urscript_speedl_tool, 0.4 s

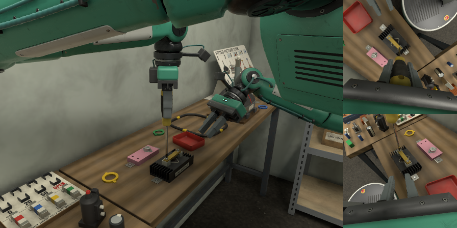R 103 312 676, -65 63 -41, -53 1 85, 24. L -11 222 611, -2 100 0, 1 0 -100, 31. Camera 414, 0 35 94, 100 0 0

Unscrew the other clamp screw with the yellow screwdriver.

speedl(in_tool([0.000, 0.000, 0.000, 0.00, 0.00, 0.00]), a=5) # right
rq_move(200) # right
speedl(in_tool([-0.002, -0.004, 0.000, 0.00, 0.01, -2.02]), a=5) # left
rq_move(255) # left
